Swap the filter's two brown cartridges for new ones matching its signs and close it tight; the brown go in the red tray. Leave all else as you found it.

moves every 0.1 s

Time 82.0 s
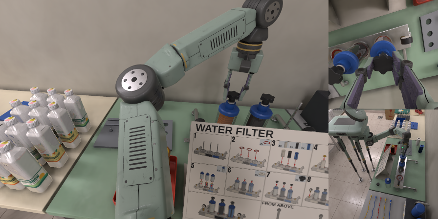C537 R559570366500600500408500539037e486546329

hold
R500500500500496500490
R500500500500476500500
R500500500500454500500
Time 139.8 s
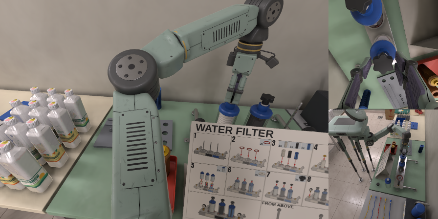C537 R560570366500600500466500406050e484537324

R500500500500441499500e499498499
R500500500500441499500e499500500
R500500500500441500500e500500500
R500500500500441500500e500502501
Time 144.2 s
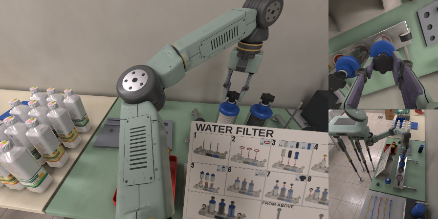C537 R559570366500600500417500556037e486546329

R500500499500513499500
hold
hold
R500500500500500500500
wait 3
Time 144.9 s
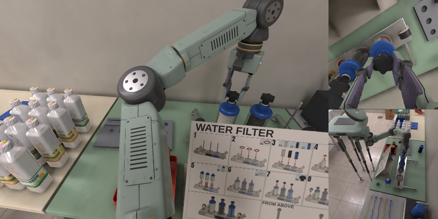C537 R560570366500600500420499560037e486547329

R500500500500500500513
hold
hold
hold
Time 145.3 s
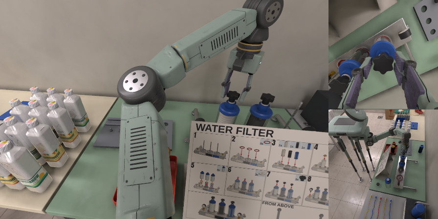C537 R560570366500600500420499560050e486547329

R500500500500498500500
R500500500500479499500
R500500500500457499500
R499500499500445500500
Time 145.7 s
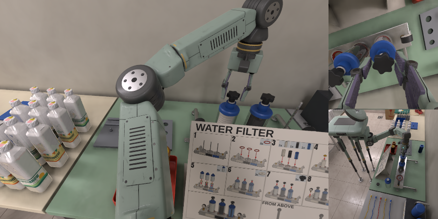C537 R560570366500600500406500533050e486546329

R500500500500441500500
R500500500500441500500
R500500500500441500500
R500500500500441499500
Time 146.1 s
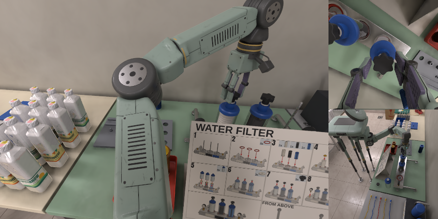C537 R559571366500600500414500449050e485541326

R500499500500442499500
R499500500500441500500
R500500500500441500500
R500500500500441500500e500496498
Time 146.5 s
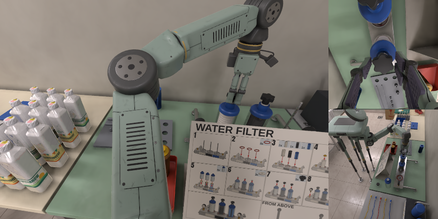C537 R559570366500600500483500401050e484536323

R500499500500441499500e500501501
R500500500500441499500e499502501
R500500500500441500500
R500500500500442500500e501501501
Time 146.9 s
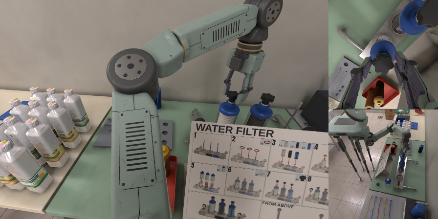C537 R560570366500600500565500424050e484535323

R500500500500441500500
R500501500500441500500e500504502
R500500500500440500500
R500500500500442500500e500502501
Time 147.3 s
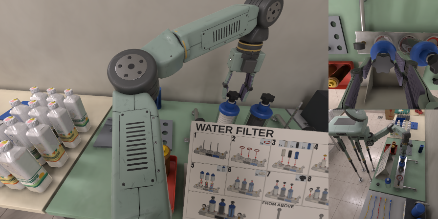C537 R560570366500600500600500501050e484536323

R499499500500442500500
R500500500500442499500e499500500
R500500500500441500500e500502501
R500500500500441500500e501503502
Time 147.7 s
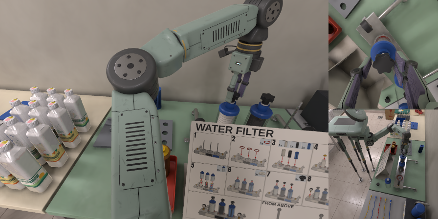C537 R559570366500600500564500577050e484536323

R500500500500442500479e500501501
R500500500500461500500
R500500500500484500500
hold
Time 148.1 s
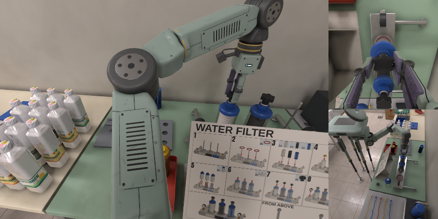C537 R559570366500600501512499599038e484536323

R500500500
hold
hold
hold
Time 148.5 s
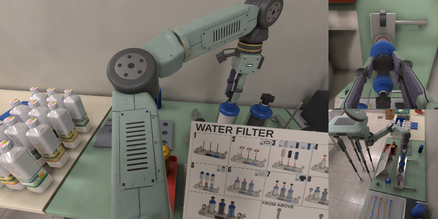C537 R559570366500600501512499599037e484536323

R500500500500502500500
R500500500500520500500
R500500500500544500500
R500500500500557500500
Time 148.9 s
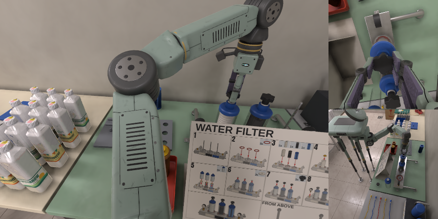C537 R559570366500600501542499591037e484538324

R500500500500560500500
R500500500500560500500
R500500500500561500500
R500500500500560500500e504514507
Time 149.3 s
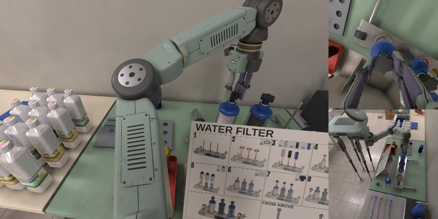C537 R559570366500600500597499525037e485543327

R500500500500562501500
R500500500500562501500e501502501
R500500500500562501500
R500500500500560501500e501501500
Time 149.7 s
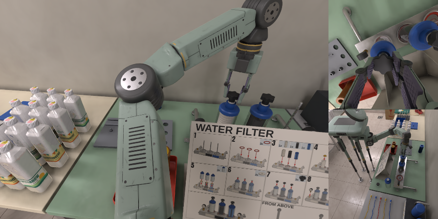C537 R560571366500600500579500439037e486546329

R500500500500561500500e499497498
R500500500501560500500
R500500500501560500500e500501501
R500500500501562500500e499498499
